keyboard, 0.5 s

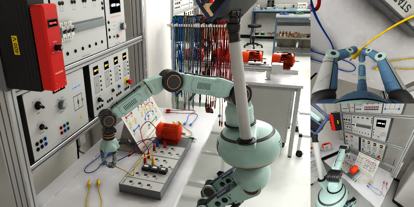R -241 829 1333, 0 100 0, -35 0 -93, 6, tips 0 -22 146, 5 1 146, -6 2 147. Base. Camera 881, -1 36 93, 100 3 0

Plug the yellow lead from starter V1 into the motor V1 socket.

> r27 w1 k5 e6 j1 z9 thumb 0 8 -5 index -8 -5 -7 middle 8 -4 -8
